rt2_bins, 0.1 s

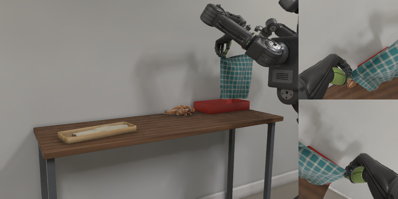R 482 -162 375, 12 0 -99, 99 0 12, 0, tips 15 41 125, 22 51 126, 4 49 126, -13 47 122, -27 49 109. L 477 87 375, 13 0 -99, -99 -1 -13, 0, tips 15 -45 122, 21 -57 125, 4 -56 125, -12 -51 121, -28 -53 110. Base. Camera -851 1285 376, 88 -45 -16, -46 -89 0

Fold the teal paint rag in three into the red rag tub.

0 133 129 128 129 127 128 255 128 128 128 128 128 128 128 128 128 128 128 128 128 128 128 133 128 127 128 128 128 255 128 128 128 128 128 128 128 128 128 128 128 128 128 128 128 128 128 128
